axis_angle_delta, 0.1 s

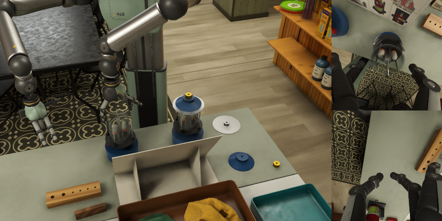R 532 -353 203, 0 0 -100, 75 66 0, 15, tips 0 -17 145, 23 96 135, 0 16 147, -23 103 129. L 447 -45 243, -2 2 -100, 62 -79 -2, 104, tips 0 62 145, 23 -102 130, 0 -60 147, -23 -102 130. Base. Camera 1528 268 1146, -77 -8 -63, -8 100 -2

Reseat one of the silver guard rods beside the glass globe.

right position: 0.0 0.0 0.0; rotation: -0.63 -0.77 -0.06 0.1; thumb: 0.0 0.0 0.0; index: 0.0 0.4 -0.4; middle: 0.0 0.1 0.0; ring: 0.0 0.0 0.0
left position: 0.2 0.0 3.1; rotation: 0.03 0.03 -1.00 2.0; gripper: 9.9; thumb: 0.0 -0.5 0.0; index: 0.0 -0.1 0.0; middle: 0.0 0.4 0.0; ring: 0.0 0.0 -0.1
base: 0.0 0.0 0.0
